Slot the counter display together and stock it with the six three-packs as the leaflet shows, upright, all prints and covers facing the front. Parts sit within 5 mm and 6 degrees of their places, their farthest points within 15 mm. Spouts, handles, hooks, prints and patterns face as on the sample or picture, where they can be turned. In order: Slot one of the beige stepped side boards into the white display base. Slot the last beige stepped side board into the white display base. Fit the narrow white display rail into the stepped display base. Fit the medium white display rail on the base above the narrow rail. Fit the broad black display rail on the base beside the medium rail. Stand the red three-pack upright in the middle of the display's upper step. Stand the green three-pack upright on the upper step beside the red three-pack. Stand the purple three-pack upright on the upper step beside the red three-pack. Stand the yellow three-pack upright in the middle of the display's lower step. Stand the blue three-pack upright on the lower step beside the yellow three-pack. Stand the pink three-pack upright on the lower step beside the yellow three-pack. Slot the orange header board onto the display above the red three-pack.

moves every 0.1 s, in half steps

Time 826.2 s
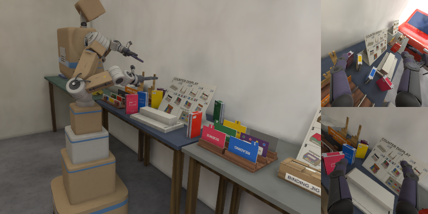C516 R482557603540520589588465468126t500426646i500574647e403557526 L462529694587535464478463410126t500575646i500426647e370534751

R497498499 L497498499t500499500i500501500
L498496505496498502500t500488500i500512500
L498496514491496504500
L501496524486492507500t500489500i500511500
L502498530480490510500t500493500i500511500
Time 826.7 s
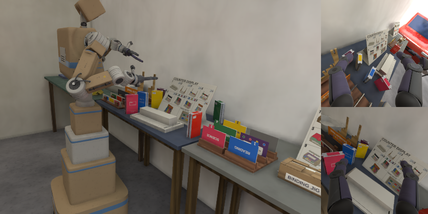C516 R482557603540520589588465468126t500426646i500574647e403557526 L462529698587536465483456412107t500562646i500439647e369534752

L501498538475488513500t500494500i500511500
L503500541473488513500t500495500i500511500
L504500543473488513500t500494500i500511500
L502500544473486513500t500493500i500511500
L501498542473486513500t500493500i500511500
